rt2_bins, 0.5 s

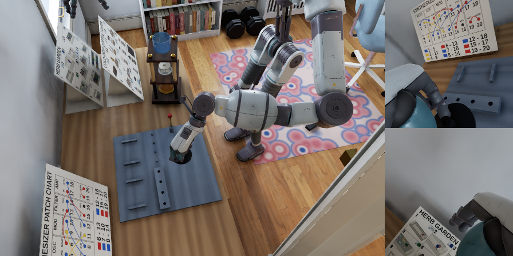R 817 -219 463, 0 0 -100, 100 0 0, 119, tips 21 -14 152, 30 130 154, 6 130 155. L 672 421 137, 4 3 -100, -86 -51 -5, 7, tips 24 -37 133, 27 -72 135, 9 -56 79. Base. Camera 881 1011 1162, -24 -55 -80, -91 41 -1

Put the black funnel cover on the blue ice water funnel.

0 128 128 128 128 128 128 0 128 128 128 128 128 128 128 128 128 111 54 182 128 128 90 255 128 128 128 128 128 128 128 128 128 128 128 128
